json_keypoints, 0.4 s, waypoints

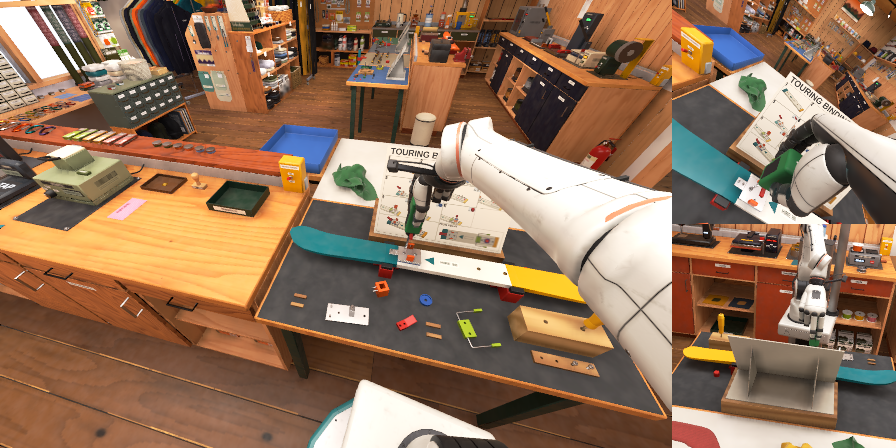R 557 156 250, -2 0 -100, 99 14 -2, 35, tips 20 39 176, 33 95 178, 9 96 178, -15 61 79, -31 60 72. Base. Camera 17 186 700, 66 25 -70, 36 -93 0
{"arm": {"points": [559.5, 155.9, 370.3, 529.7, 152.4, 250.9, 584.5, 160.0, 249.8], "thumb": [19.5, 39.0, 176.1], "index": [33.5, 95.1, 178.2], "middle": [8.8, 96.0, 177.8], "ring": [-14.6, 61.3, 79.3], "little": [-31.4, 59.8, 72.1]}, "base": [0.0, 0.0, 0.000]}

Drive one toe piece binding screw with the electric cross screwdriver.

{"arm": {"points": [558.8, 155.4, 365.8, 536.0, 152.8, 246.3, 575.5, 158.2, 245.3], "thumb": [26.9, 78.5, 161.9], "index": [30.8, 74.5, 172.1], "middle": [7.9, 75.5, 169.8], "ring": [-15.0, 61.8, 78.9], "little": [-30.7, 59.7, 72.2]}, "base": [0.0, -0.1, 0.000]}
